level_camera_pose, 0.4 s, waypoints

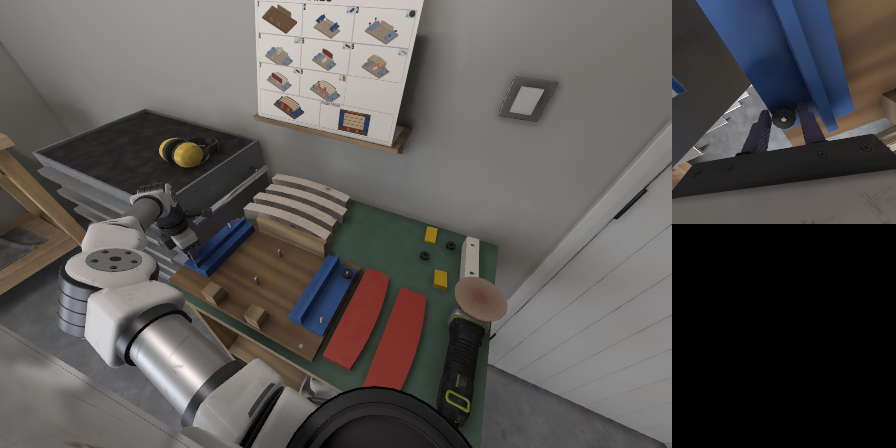R -425 621 488, 0 100 0, 76 0 -65, 38. Base. Head 22 45. Camera 663, 0 71 71, 100 0 0
R394655372500600500576500435038 B500500500 E500500

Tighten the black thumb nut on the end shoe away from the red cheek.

R394655372500600500575500434018
